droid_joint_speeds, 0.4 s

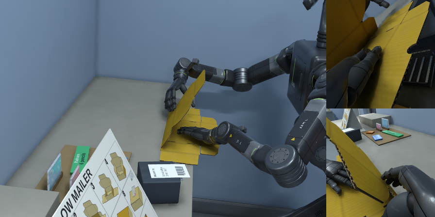R joints 46 35 -31 77 101 -79 -14, 497 -145 884, -44 54 -72, 71 70 10, 96, tips 15 -12 123, 22 106 124, 4 105 126, -12 107 121, -28 105 102. L joints 44 44 -74 114 24 -32 32, 426 35 774, 23 -26 -94, -61 72 -35, 30, tips 56 -104 75, 27 -143 97, 4 -154 101, -18 -145 97, -40 -123 85. Torso joints 263. Base. Camera 514 1469 1502, 4 -93 -37, -99 -8 8

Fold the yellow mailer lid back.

[0.04, 0.01, -0.08, 0.10, -0.18, -0.06, -0.52, 0.00, 0.000, 0.000, 0.000, -0.002, -0.016, 0.004, 0.001, 0.003, 0.000, 0.000, 0.000, 0.000, 0.000, 0.000, 0.000, 0.00, 0.00, 0.00, 0.00, 0.00, 0.00, 0.00, 0.84, 0.000, 0.000, 0.000, 0.000, 0.000, 0.000, 0.000, 0.000, 0.000, 0.000, 0.000, 0.000, 0.000, 0.000, 0.000, 0.000, 0.000, 0.000, 0.000]
